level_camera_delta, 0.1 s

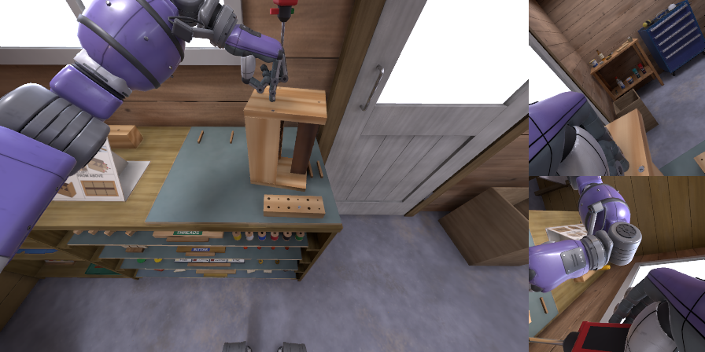R 44 -4 491, -17 75 64, -98 -4 -21, 36, tips 11 19 124, 21 68 125, 4 70 124, -12 72 121. L 19 182 398, 26 97 0, -97 26 1, 0, tips 21 -43 80, 18 -45 123, 6 -43 75, -10 -41 66. Base. Head 1 49. Camera 500, 0 75 66, 100 0 0

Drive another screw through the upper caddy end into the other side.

R500503499500500500485t504538488i499481493m500486494r500495499 L500500500t501500499i500498500m500500500r500500500
